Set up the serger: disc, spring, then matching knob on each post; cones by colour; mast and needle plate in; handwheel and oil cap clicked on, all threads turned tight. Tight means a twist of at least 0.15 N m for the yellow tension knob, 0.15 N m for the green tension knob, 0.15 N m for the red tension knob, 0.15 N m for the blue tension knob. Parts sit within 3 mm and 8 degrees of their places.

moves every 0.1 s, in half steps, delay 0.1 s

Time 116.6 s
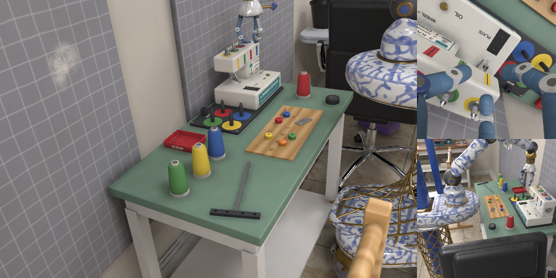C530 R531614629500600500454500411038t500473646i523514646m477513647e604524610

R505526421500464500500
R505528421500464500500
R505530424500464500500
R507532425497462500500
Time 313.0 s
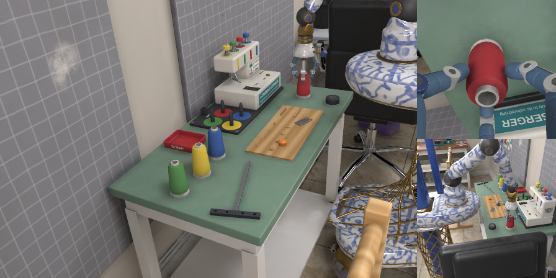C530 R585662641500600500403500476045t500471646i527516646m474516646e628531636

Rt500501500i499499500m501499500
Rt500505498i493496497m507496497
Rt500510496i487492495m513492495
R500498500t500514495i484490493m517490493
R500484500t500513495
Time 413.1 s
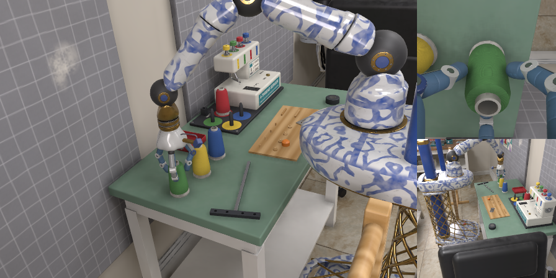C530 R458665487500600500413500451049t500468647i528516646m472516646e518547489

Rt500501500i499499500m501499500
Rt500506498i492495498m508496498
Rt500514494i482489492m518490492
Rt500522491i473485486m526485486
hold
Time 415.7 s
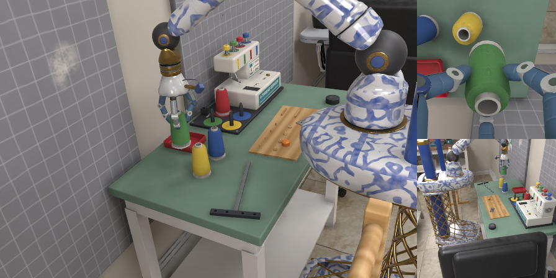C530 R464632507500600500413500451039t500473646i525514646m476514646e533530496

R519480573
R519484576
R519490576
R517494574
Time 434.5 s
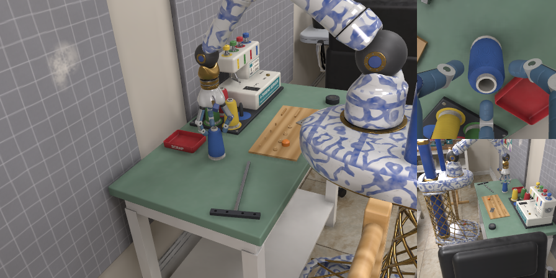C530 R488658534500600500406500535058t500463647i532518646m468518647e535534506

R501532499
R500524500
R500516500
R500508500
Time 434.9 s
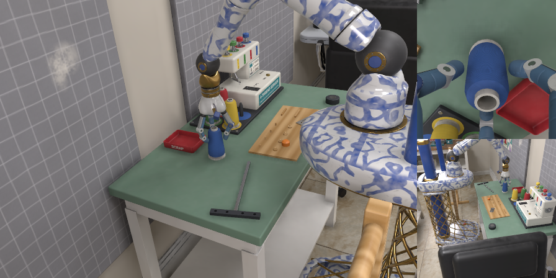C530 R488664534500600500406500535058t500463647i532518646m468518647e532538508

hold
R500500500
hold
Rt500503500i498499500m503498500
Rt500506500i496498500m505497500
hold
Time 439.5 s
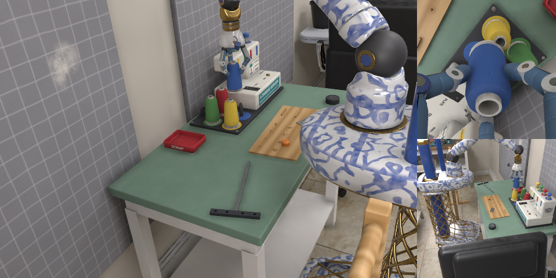C530 R511628589500600499406500535040t500473646i526515646m476514646e554536527

R518556546
R514564533
R506558519
R501544507
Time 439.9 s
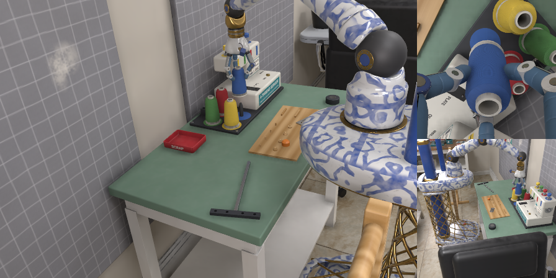C530 R515641599500600499406500535040t500473646i526515646m476514646e554549536

R500522500
hold
hold
hold
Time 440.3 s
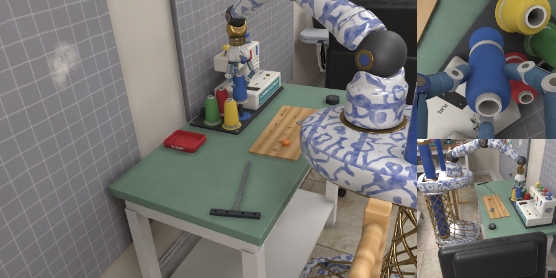C530 R515645600500600500406500535040t500473646i526515646m476514646e553550536

hold
R501510499
R503522497
R501532499
R500536500
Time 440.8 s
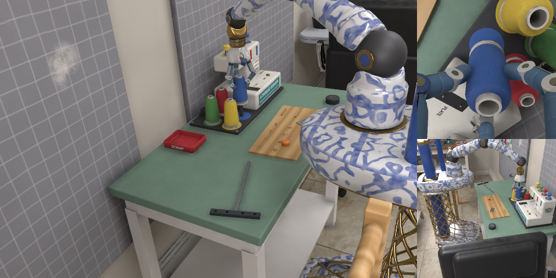C530 R515647600500600500406500535040t500473646i526515646m476514646e553551536

R500540500
R501540499
R500538500
R501536499
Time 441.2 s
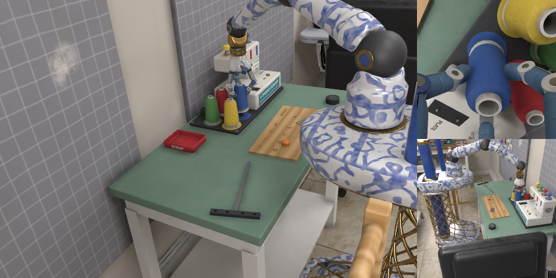C530 R515656600500600500406500535040t500473646i526515646m476514646e552555538

R500528500
R500520500
R500510500i477488489m523488489
hold
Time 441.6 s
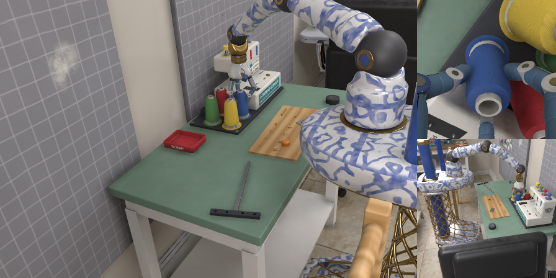C530 R515662600500600500406500535040t500473646i526515646m476514646e552559539

Ri476488488m523488488
hold
R500500500
hold
hold
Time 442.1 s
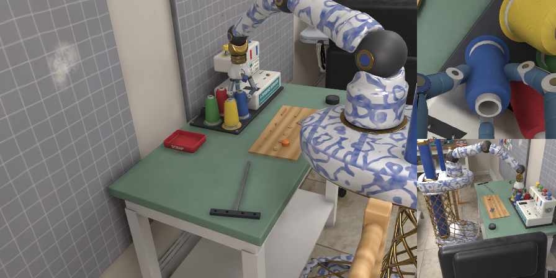C530 R515662600500600500406500535040t500473646i525515646m476514646e552559539

hold
R500498500
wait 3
R500500500i478487489m523489489
Rt500508497i489494496m512494496
R501502499t500499500i499500500m500500501
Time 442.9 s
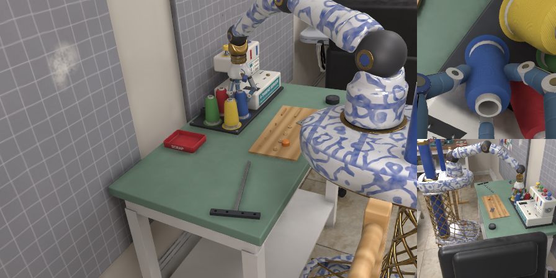C530 R515662600500600500406500535040t500473646i525515646m476514646e552559539

Ri501501500m499500500
Rt500499500i501501500m499501500
Rt500498500i501501500m499501499
R500498500t500497500i502501500m498502500
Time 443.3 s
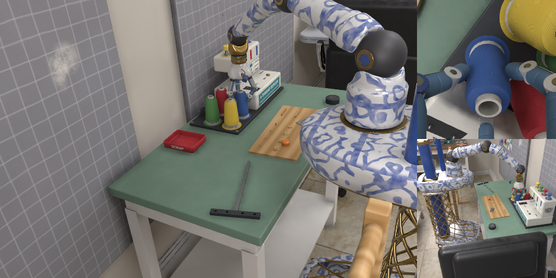C530 R515662600500600500406500535045t500471646i527516646m473515647e552559539

R500486500t500493500i505503500m495503500
R500470500i504502500
R500456497i502501500
R503446494
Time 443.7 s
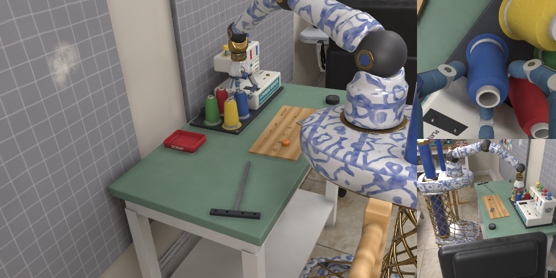C530 R515658600500600500406500535056t500464646i531518646m469518646e552557539

R509436483
R517434468
R526444448
R532464437
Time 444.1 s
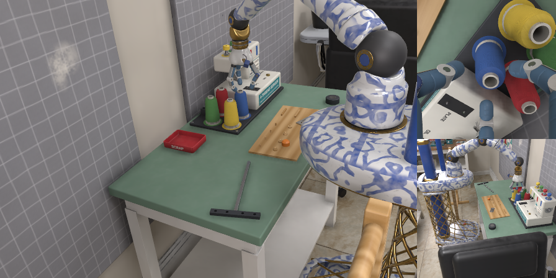C530 R518646595500600501406499535057t500464646i531518646m468518646e554546535

R535498429
R535526426
R532542435
R526544446
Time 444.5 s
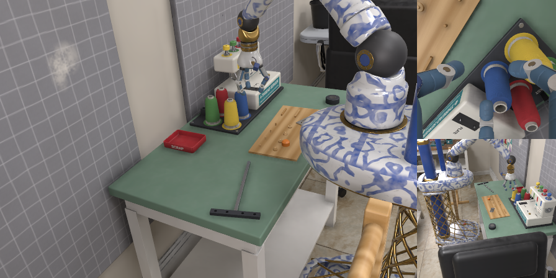C530 R525648578500600501406499535057t500464646i531518646m468518646e558532526

R517532460
R509516469
R506504483
hold
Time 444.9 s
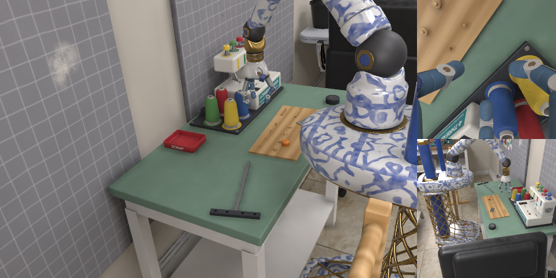C530 R528652572500600500406500535057t500464646i531518646m468518646e558531525

R500500500
hold
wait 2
Rt500497501i502501501m498501501
Rt500487504i512506503m489507503
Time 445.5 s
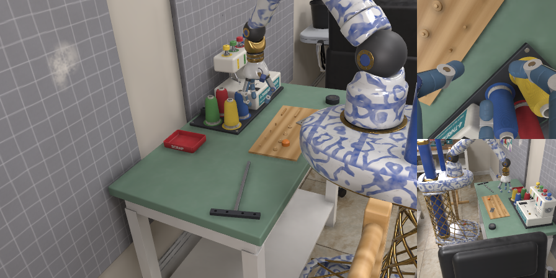C530 R528652572500600500406500535057t500464646i531518646m468518646e558531525

Rt500473504i525514503m475515503
Rt500463500i533519500m467519500
Rt500472497i528516497m472516497
Rt500481496
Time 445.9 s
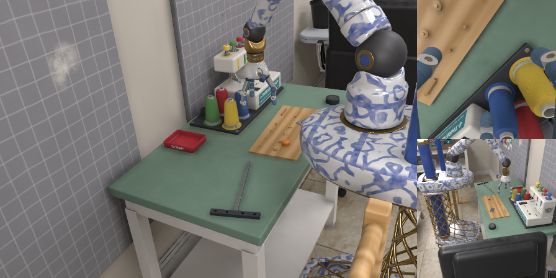C530 R528652572500600500406500535123t500430650i560534650m440535650e558531525

hold
Rt500496499
hold
hold
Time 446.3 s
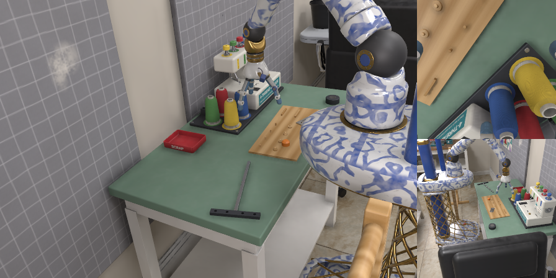C530 R528652572500600500406500535142t500418647i571541647m430541647e558531525

R500486494t500509500i495498500m504497500
R498470486t500513500i491495500m509495500
R491456464t500511500i490494500m509494500
R484452441501498499500t500508499i491495499m509495499
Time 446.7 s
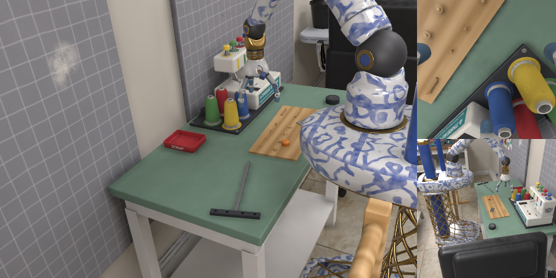C530 R528648570500600500406500535130t500428647i563537647m436537647e559528523

R479452419t500506500i491495500m509495500
R476456404501496499500t500505500i491495500m509495500
R476460399t500505500i490494500m510494500
R475464397500496500500t500506500i490494500m509495500
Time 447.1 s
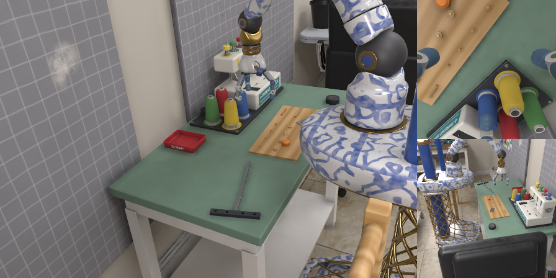C530 R523639552500600502406500533108t500436647i552530647m447530647e559518511

R474466396501496499500t500507500i490494500m509495500
R472470394501496499500t500508500i490494499m510494500
R471472393501496499500t500508500i490494495m510494497
R472474394500496500500t500508500i490494491m510494492
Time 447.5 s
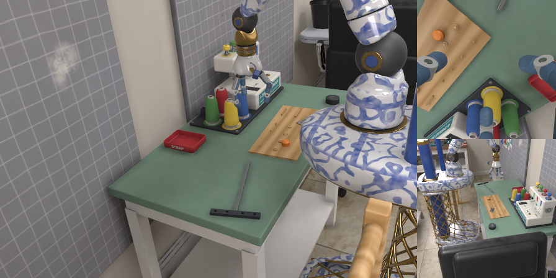C530 R517632530501600504405499531083t500445647i540523646m459524647e560510496

R474474393500496500500t500508500i489494487m510494488
R474476393500494497500t500510497i490494491m510494489
R474478393t500512492i490494495m510495493
R474482393500496500500t500512488i491495498m509495497
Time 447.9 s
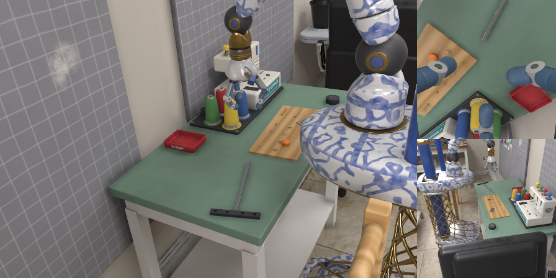C530 R512627508502600506404500527054t500457645i526515634m472516634e563506484

R474482393500496500500t500512489i495497499m505497499
R474484393500496500500t500510494i497498500m504497500
R475488403t500507498
R479492416500498500500t500505499m502499500
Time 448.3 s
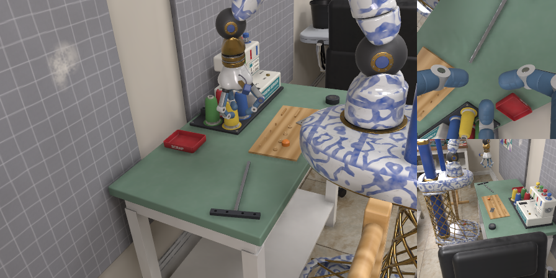C530 R506623486501600507403500525034t500472633i520511633m479512633e563505476

R484496436t500504500
R489500456499498499500t500494501i498499499m502499499
R494500479t500503500i500500499m501500500
R499500493
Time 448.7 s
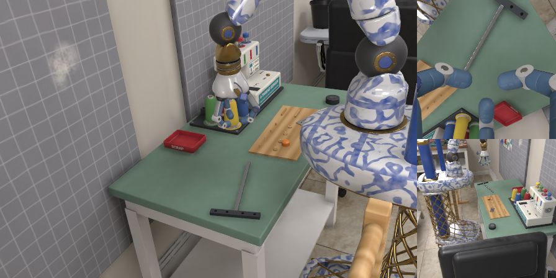C530 R503623474502600507403500524031t500472633i519511633m481511632e561505472

Ri501501500
hold
hold
R499502501
R500510500e500510503
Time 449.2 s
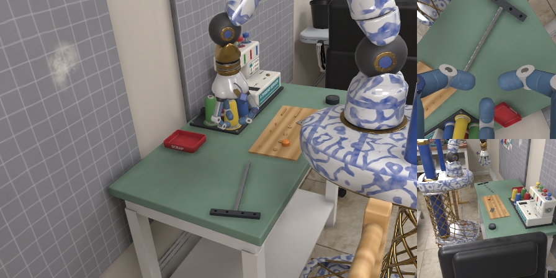C530 R503623473502600507403500524028t500478633i519511632m481511633e561505472

R500520500e501522501
R501532501e503534500
R500540500e500540500
R500550500e496544501
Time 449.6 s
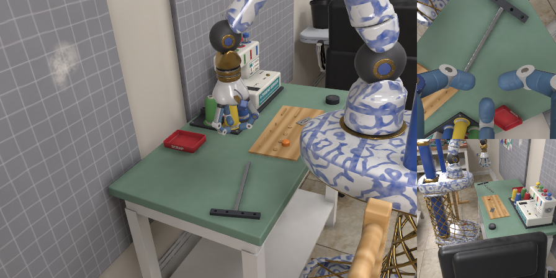C530 R503628474502600507403500524028t500478633i519511632m481511633e561509473

R500552500e493546501
R500550500e496544501
R500542500e501542499
R500540500e504542499
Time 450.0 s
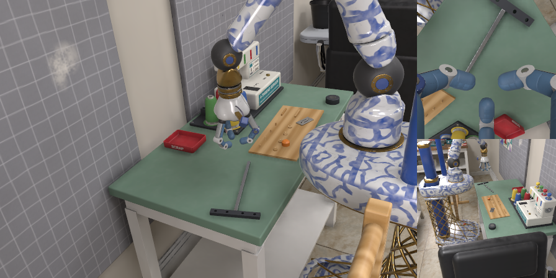C530 R503640473502600507403500524028t500478633i519511632m481511633e560521473

R500544500e500544500
R500542500e500542500
R500538500e503540500
R500540500e503542500
